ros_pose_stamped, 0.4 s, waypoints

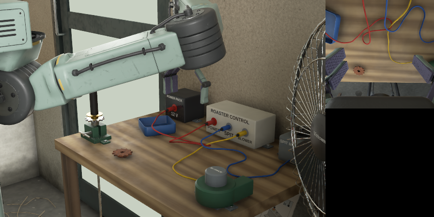R 707 33 157, 0 0 -100, -1 -100 0, 120. Base. Camera -125 -869 520, 61 73 -30, 77 -64 -2
pose: {position: {x: 0.7071, y: 0.0327, z: 0.1565}, orientation: {x: -1.000, y: 0.003, z: 0.001, w: 0.002}}
gripper: {position: 0.1199}
base: {forward: 0.0000, left: 0.0000, turn_left: 0.000}

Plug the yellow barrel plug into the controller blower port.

finished: true
